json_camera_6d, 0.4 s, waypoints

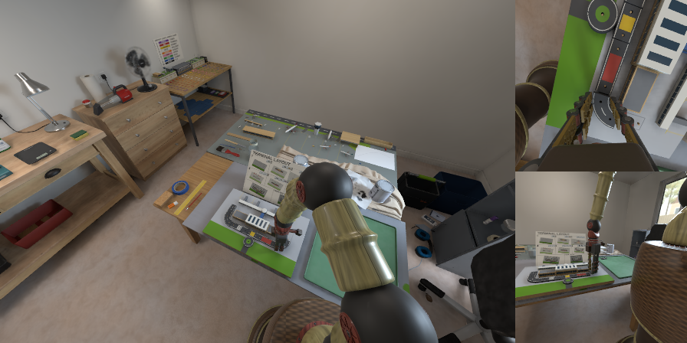R 113 386 971, 0 68 73, 10 -73 68, 36. Base. Camera 1045, 0 -68 -73
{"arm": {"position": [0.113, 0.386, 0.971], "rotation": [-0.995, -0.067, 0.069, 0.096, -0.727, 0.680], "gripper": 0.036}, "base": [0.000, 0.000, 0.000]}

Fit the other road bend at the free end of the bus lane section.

{"arm": {"position": [0.113, 0.385, 0.973], "rotation": [-0.995, -0.070, 0.067, 0.096, -0.730, 0.677], "gripper": 0.027}, "base": [0.000, 0.000, 0.000]}
